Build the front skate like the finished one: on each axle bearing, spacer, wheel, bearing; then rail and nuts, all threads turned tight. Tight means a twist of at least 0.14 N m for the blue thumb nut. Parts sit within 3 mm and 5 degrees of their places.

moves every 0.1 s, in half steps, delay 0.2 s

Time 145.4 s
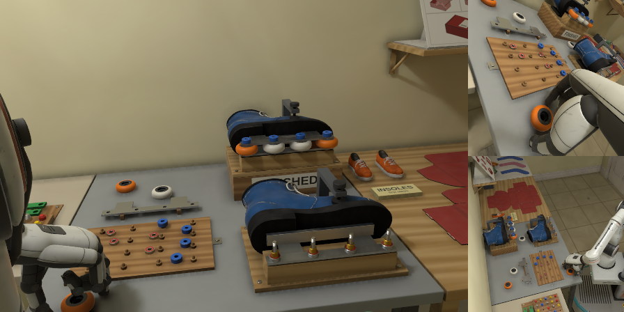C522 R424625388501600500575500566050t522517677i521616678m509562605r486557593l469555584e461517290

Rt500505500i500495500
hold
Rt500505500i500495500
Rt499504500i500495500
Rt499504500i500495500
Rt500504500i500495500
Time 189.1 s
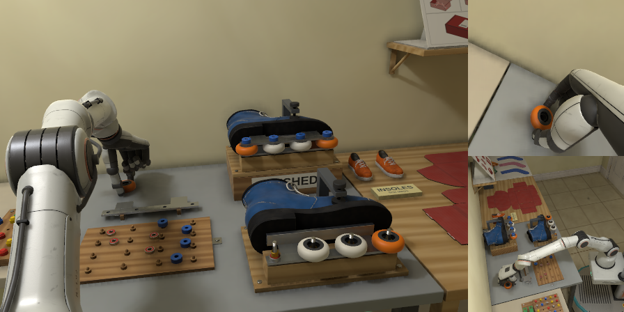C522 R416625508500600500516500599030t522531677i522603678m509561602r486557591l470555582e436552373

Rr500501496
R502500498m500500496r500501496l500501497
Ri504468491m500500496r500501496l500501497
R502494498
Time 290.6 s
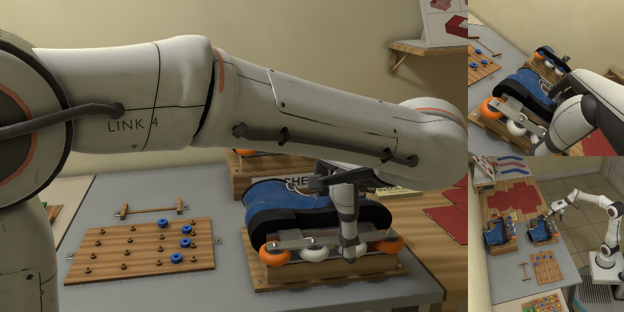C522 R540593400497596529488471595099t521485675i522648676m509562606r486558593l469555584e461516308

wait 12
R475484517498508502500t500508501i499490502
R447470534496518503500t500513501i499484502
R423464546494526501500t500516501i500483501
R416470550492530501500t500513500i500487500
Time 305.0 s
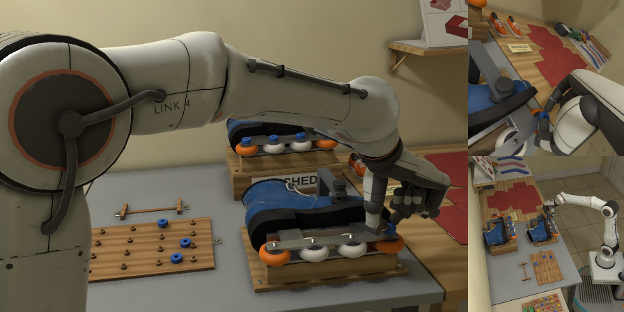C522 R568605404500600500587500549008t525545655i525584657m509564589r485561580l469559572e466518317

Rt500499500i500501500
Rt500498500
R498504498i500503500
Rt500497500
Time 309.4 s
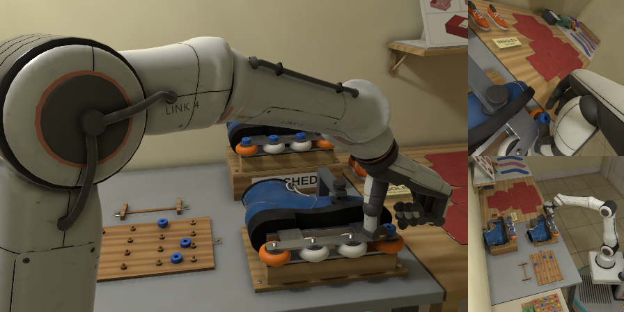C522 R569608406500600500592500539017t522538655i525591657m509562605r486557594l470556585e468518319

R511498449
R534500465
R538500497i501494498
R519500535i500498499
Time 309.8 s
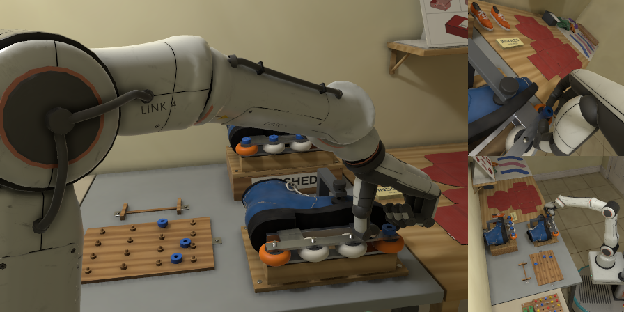C522 R566607402501600500592499539015t525543655i524596658m509562605r486557594l470556585e464517316

R487500549
R463498531
R459500499t503505498
R481498463
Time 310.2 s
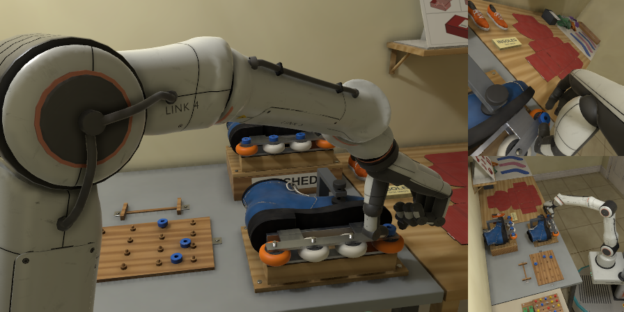C522 R568607407500600500592500539015t523540655i525591656m509562605r486557594l470556585e467518319

R511498449
R534500465t500500501i500496499
R538500497i501493499
R519498535i500498500
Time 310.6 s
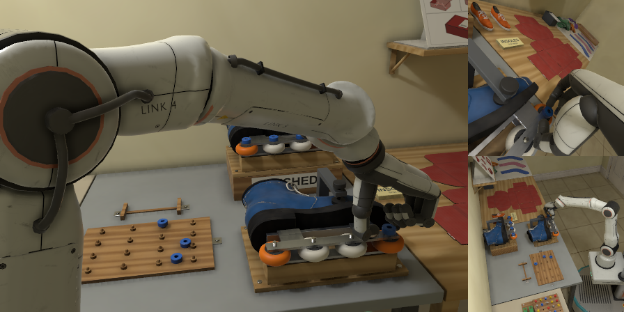C522 R566607402501600500592499539015t525543654i524596658m509562605r486557594l470556585e464517316

R489500549
R463498531t503504499
R459498497t503506498
R481498463t501502499
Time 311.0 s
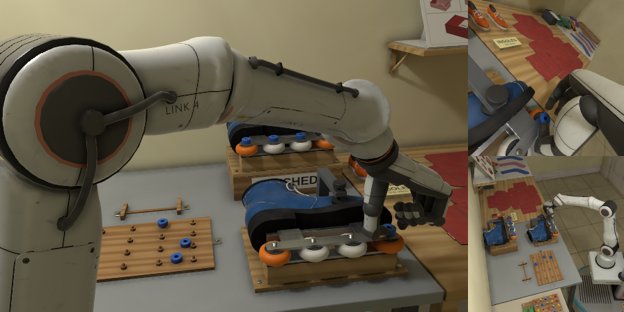C522 R570607406500600500592500539017t522538656i524591657m509562605r486557594l470556585e468518319

R511498449
R534500465t499499500
R538500497i501494497
R517500536i500498499
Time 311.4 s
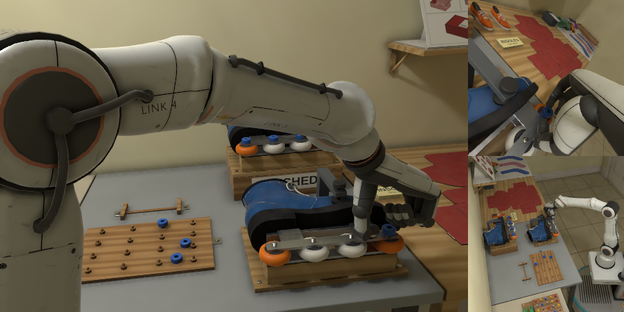C522 R566607402501600500592499539014t525543654i524596658m509562605r486557594l470556585e464517316

R487500549
R463498531t503503500
R459498497t503505499
R481498463
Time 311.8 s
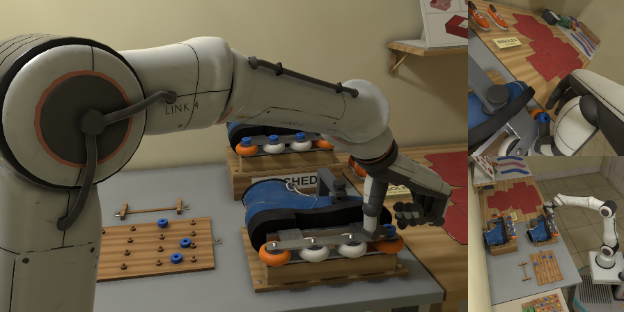C522 R569608406500600500592500539017t522538655i524591656m509562605r486557594l470556585e468518319

R511498449
R536502463
R538500497t500499500i501493498
R517500536i501498499
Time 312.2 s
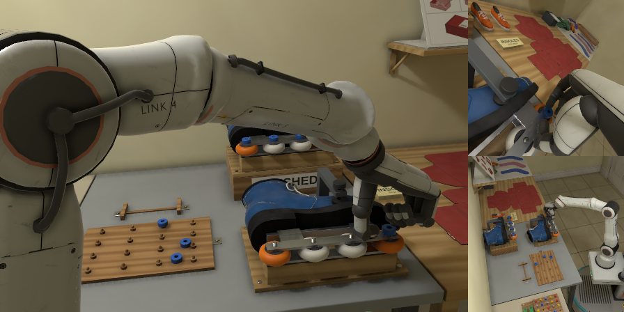C522 R566607402501600500592499540015t525543654i524596658m509562605r486557594l470556585e464517316

R487500549
R465498531t502504500i500501500
R458498502t502506499
R469498487t500502500i499500500
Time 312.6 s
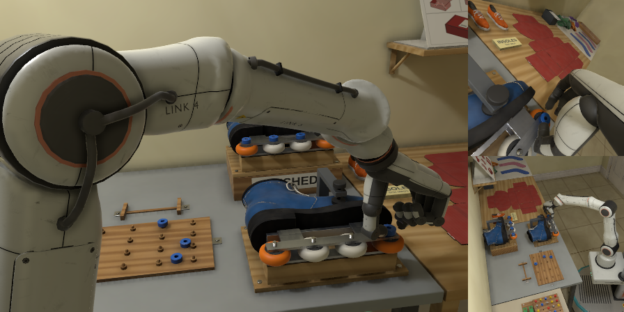C522 R569607407500600500592500539015t524539655i525591656m509562605r486557594l470556585e467518319

hold
R498500498t500499500
hold
R501500494i500498500
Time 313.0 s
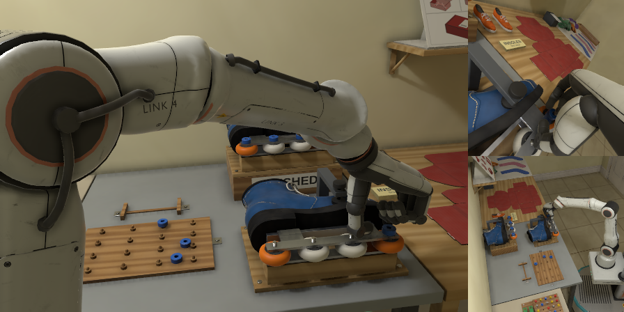C522 R564607406501600500592499539013t524543655i524593657m509562605r486557594l470556585e465517317

R510498474
R522498455i500497500
R534502465
R536502498i501492497
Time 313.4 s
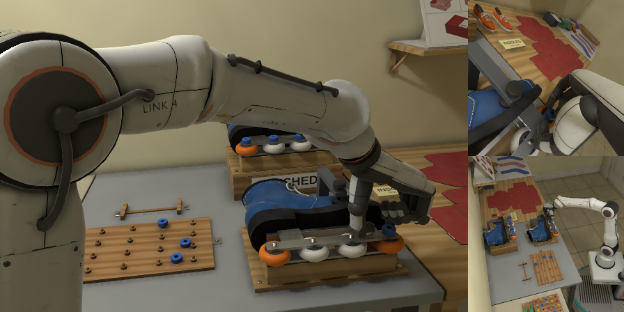C522 R565607404501600500592499540015t524542654i524596658m509562605r486557594l470556585e464517317

R518500529i500497498
R491498538i500500499
R469498522t502504500i500502501
R463498497
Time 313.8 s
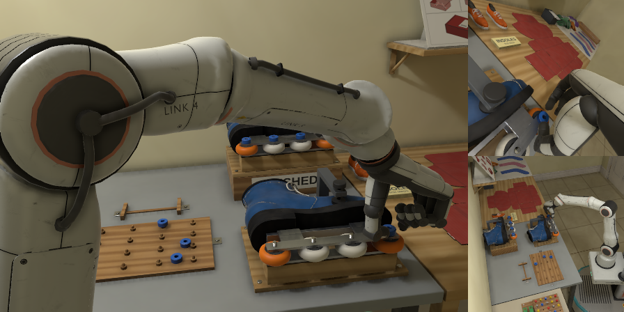C522 R570608404500600500592500539016t522538655i525589656m509562605r486557594l470556585e468518318

R482496469t501502500
R507496460
R528500473i500495498
R535502500i500494498
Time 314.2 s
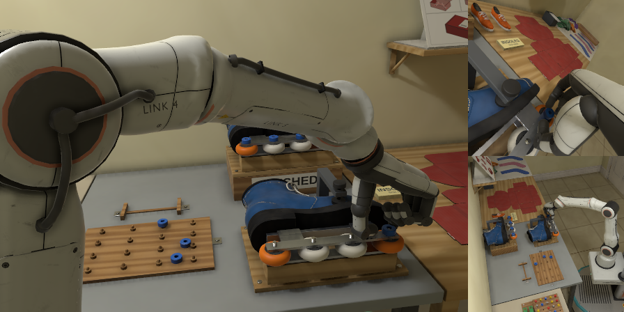C522 R566607403501600500592499539015t525543655i525596658m509562605r486557594l470556585e465517316

R518500529t500499500
R491500538i500499500
R469498522t502503499
R462498495t502505499
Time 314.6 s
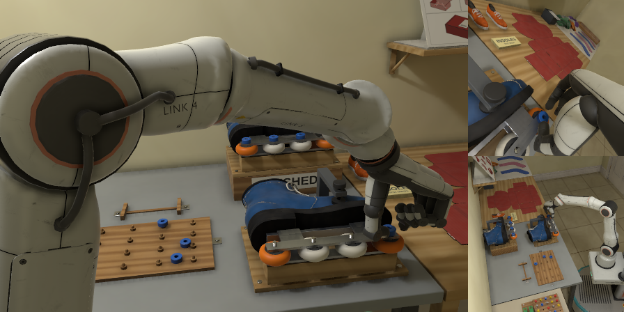C522 R570607404500600500592500539017t522538656i525591656m509562605r486557594l470556585e468518318

R480496469
R507498460t500501500
R530502472i500495498
R535502500t499499500i500494498
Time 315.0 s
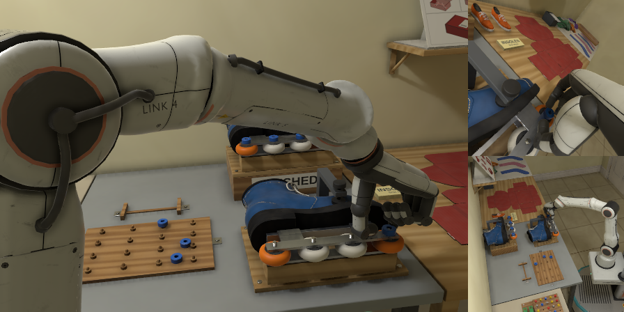C522 R566607403501600500592499539014t525543655i524596658m509562605r486557594l470556585e465517316

R518500529t500499500
R491498538i500499500
R469498522
R463498497t503505499
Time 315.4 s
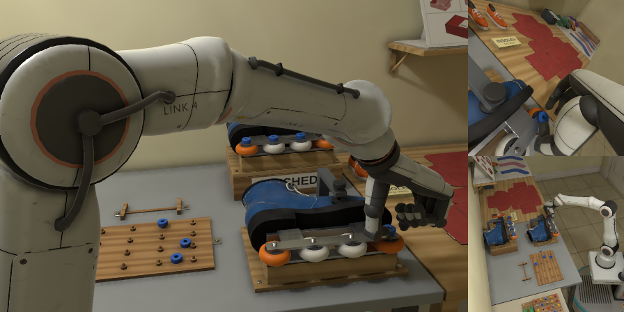C522 R569607405500600500592500539017t522538655i524591657m509562605r486557594l470556585e468518319

R480498469t501502500
R507498460
R528502473t499500500
R535502500i501494498
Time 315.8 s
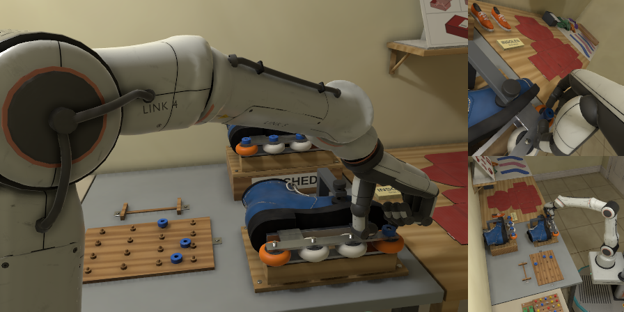C522 R566607403501600500592499539015t525543655i524596658m509562605r486557594l470556585e465517316

R518500529
R491498538i500500499
R469498522t503503499
R462500495t503505499
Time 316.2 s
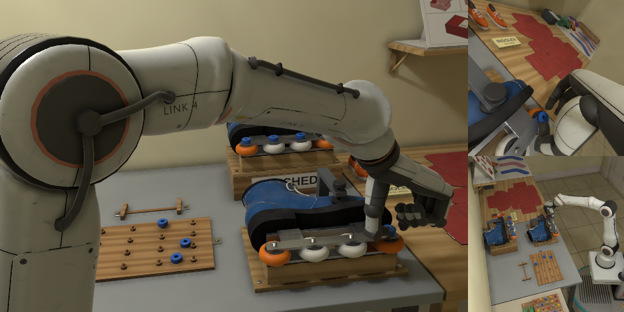C522 R570607404500600500592500539016t521538655i525590656m509562605r486557594l470556585e468518318

R482498469t501502500
R507498460t500501500i500499500
R528500473t500499500
R535502500i501494499
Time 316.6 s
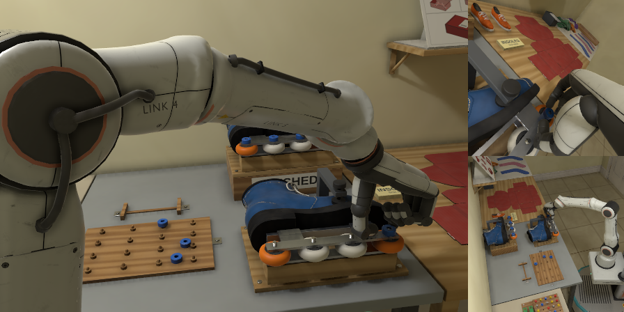C522 R566607403501600500592499539014t525543655i524596657m509562605r486557594l470556585e465517316

R518500529i500497500
R491500538i500499500
R469498522t502503500
R463498497t502505499i500501500
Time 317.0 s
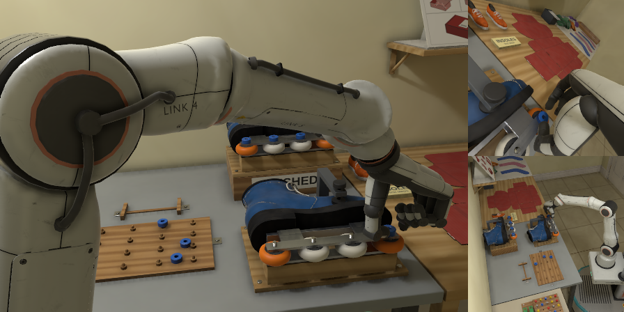C522 R570607404500600500592500539016t522538655i525590657m509562605r486557594l470556585e468518318

R480496469t501502500
R507498460
R530502472t500499500i500495498
R535502500i500494498
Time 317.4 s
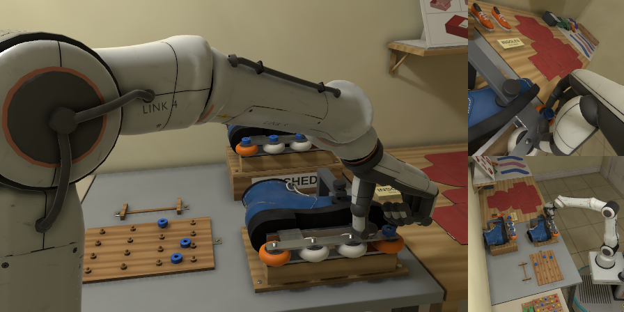C522 R566607403501600500592499539015t525543655i524596658m509562605r486557594l470556585e465517316

R518500529
R491498538i500499500
R469498522
R463500497t502505499
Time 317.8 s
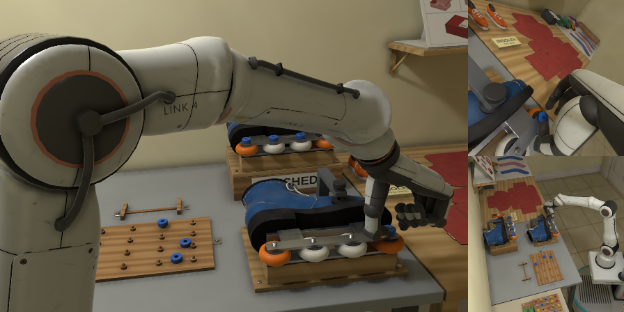C522 R570607404500600500592500539017t522538655i525591656m509562605r486557594l470556585e468518318

R474498480t500502500
R494498481
hold
Rt500499500i500494498
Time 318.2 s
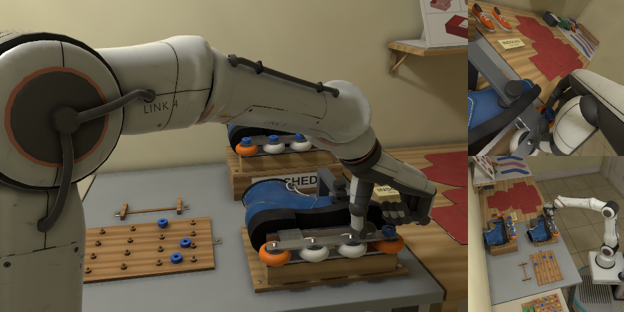C522 R565607405501600500592499539014t525543654i524595658m509562605r486557594l470556585e465517317

R497500492
Ri500493497
Ri501492497
Ri501491497
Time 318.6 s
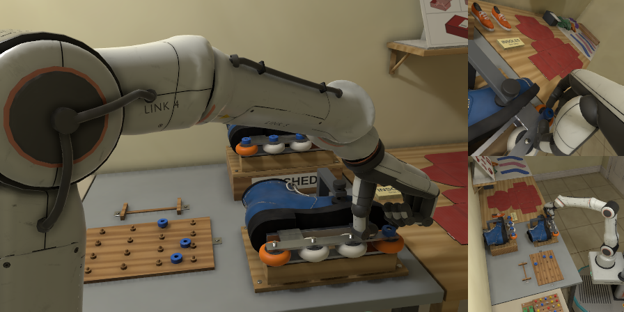C522 R565607404501600500592499540015t524542655i524596658m509562605r486557594l470556585e465517316

R499502494500498500500i501490497
R507502495500486500500i501489496
R515502495500474500500t500501500i501495498
R513500496500480500500t500503500i500500499
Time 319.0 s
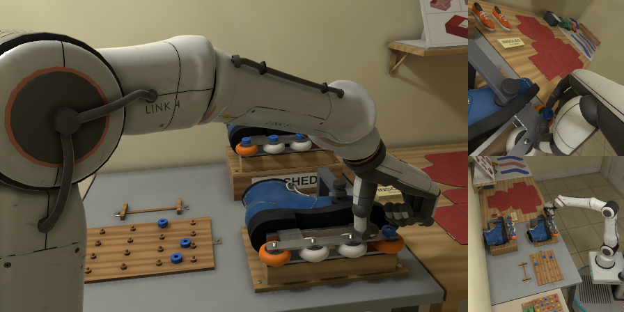C522 R566607404501600500591500542015t524542655i524594657m509562605r486557594l470556585e465517316

hold
Rt500503500
Rt500502500
Rt500503500i500501500
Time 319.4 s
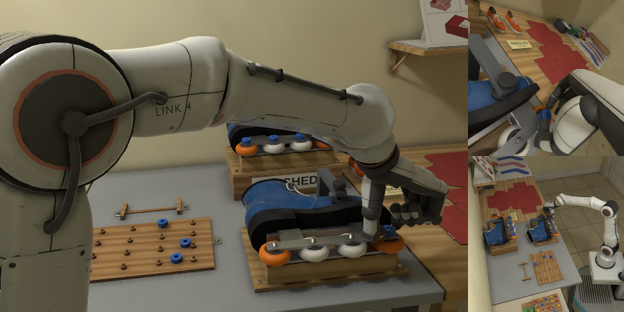C522 R568608403500600499586500552011t524544655i524592656m509562605r486557594l470556585e467518317

hold
Rt500503500
Rt500500499i500498499l500500499
Rt501506496i501491497m500500497r500500497l500500497
Rt502513493i503485494m500499495r500500496l501500496
Rt502517491i503483492r500500496l501501496
Rt502517492i503486493m500500495r500500496l501501496
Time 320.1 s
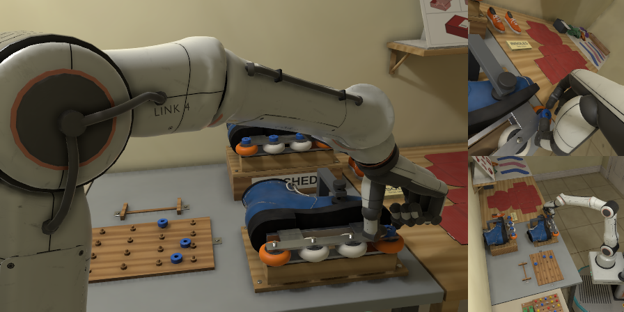C522 R568608403500600500586500552008t525547654i525591655m509562605r486557593l470556584e467518317

Rt502519492i503484493m500500495r500501496l501501496
Rr500501496
Rm500500496r500501496l500501497
R500500500i502484492m500500496r500501496l500501497
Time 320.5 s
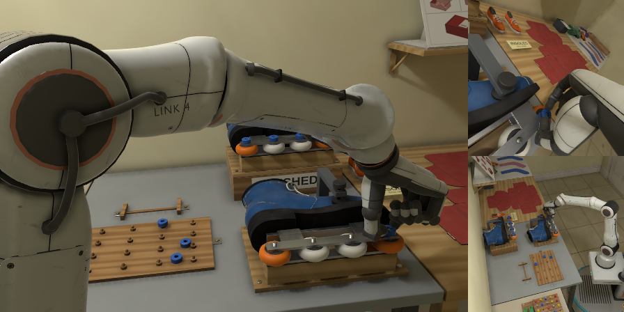C522 R568608403500600500586500552005t525548654i526588655m509561598r486557587l470557578e466518317

R500500500500502500500
R500502500500514500500m500501496r500501497l500501497
R498502500500526500500
R498502500500532500500m500502498r499502498l500501498
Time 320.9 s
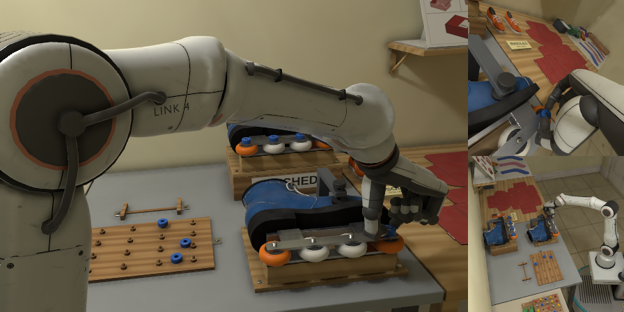C522 R568607403500600500586500551005t524548654i526588655m509561593r486558583l470558575e466518317

R498502498500534500500m500502498
R498502498500534500500
R498502498498534500500r500502499
R498502498498532500500
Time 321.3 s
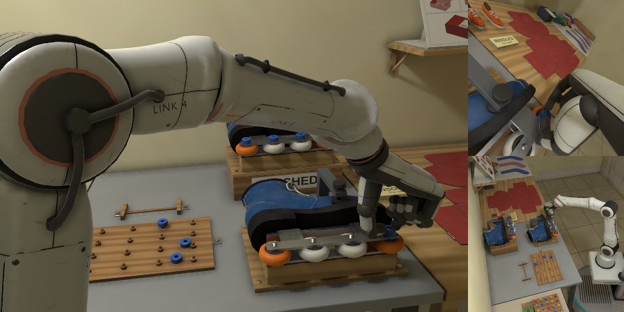C522 R568607403500600500595500531006t524549654i526588655m509563590r486560580l469559572e466518318

R498502498500532500500
R498502498500534500500
R498502498498534500500
R498502498498534502500
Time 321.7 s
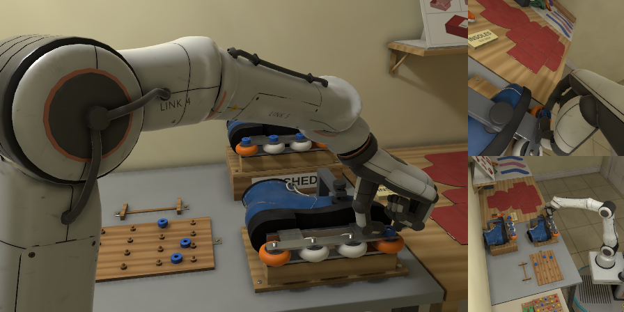C522 R568607403501600500600499507006t524549654i526588655m509564589r486561580l469559572e467519321

R498504498498534502500
R497504496498534500500
R497504496498530500500
R497504496498520500500
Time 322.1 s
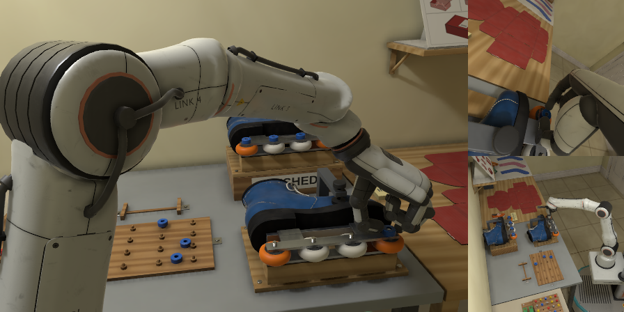C522 R568607403500600500598500481006t524549654i526588655m509564589r486561579l469559572e470521327

hold
hold
R500498498500500500500
hold
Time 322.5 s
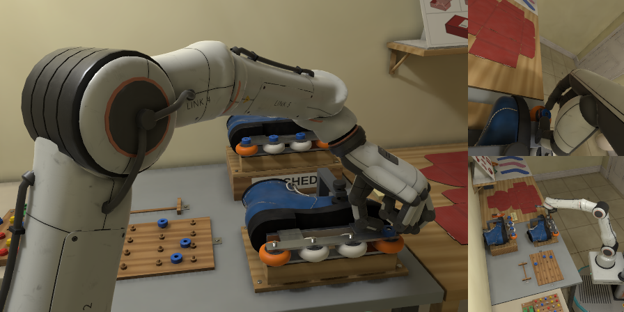C522 R567607404501600499594499467006t525549654i526588655m509564589r486561579l469559572e472522330

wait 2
Rt502516492i502486493
Rt501507497i501494498
Rt500499500i500501500
hold
Rt500498500i500502500
